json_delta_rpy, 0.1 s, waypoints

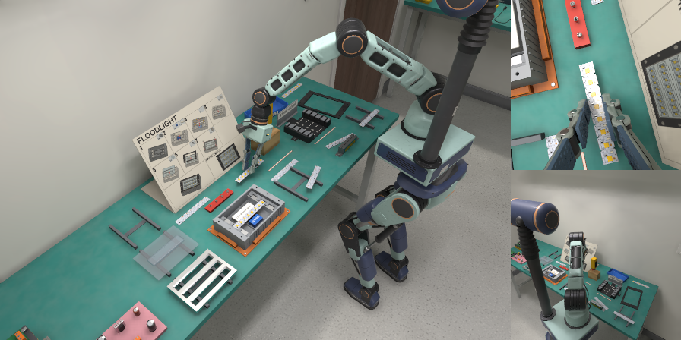R 405 504 48, -8 34 -94, 98 21 -1, 21. Base. Camera -492 1201 1112, 56 -46 -69, -64 -77 -1

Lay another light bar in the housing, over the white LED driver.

{"arm": {"position": {"x": -32.0, "y": 39.7, "z": 40.0}, "rotation": {"roll": -0.4, "pitch": -0.2, "yaw": 0.2}, "grip": 0.14}, "base": {"forward": -0.1, "left": 0.1, "turn_left": 0.0}}
